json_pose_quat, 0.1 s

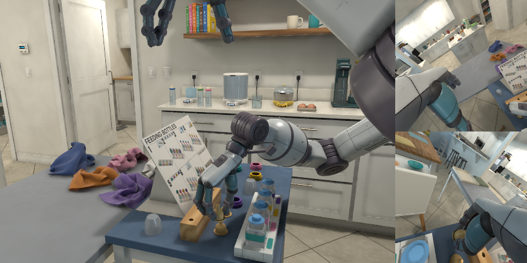R 705 35 104, 0 0 -100, 74 68 0, 22, tips 21 34 153, 30 76 155, 6 77 154. L 716 213 568, 0 0 -100, -100 0 0, 119, tips 22 14 152, 30 -130 154, 6 -130 154. Base. Camera 529 785 535, 29 -93 -25, -96 -29 -2
{"right": {"position": [0.705, 0.035, 0.104], "rotation": [0.001, -0.402, -0.916, -0.002], "gripper": 0.022, "thumb": [0.021, 0.034, 0.153], "index": [0.030, 0.076, 0.155], "middle": [0.006, 0.077, 0.154]}, "left": {"position": [0.716, 0.213, 0.568], "rotation": [0.001, 0.707, -0.707, 0.000], "gripper": 0.119, "thumb": [0.022, 0.014, 0.152], "index": [0.030, -0.130, 0.154], "middle": [0.006, -0.130, 0.154]}, "base": [0.000, 0.000, 0.000]}

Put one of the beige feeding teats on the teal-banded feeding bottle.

{"right": {"position": [0.669, 0.036, 0.143], "rotation": [0.000, -0.511, -0.860, 0.002], "gripper": 0.007, "thumb": [0.023, 0.043, 0.151], "index": [0.030, 0.069, 0.153], "middle": [0.006, 0.074, 0.153]}, "left": {"position": [0.715, 0.213, 0.568]}}
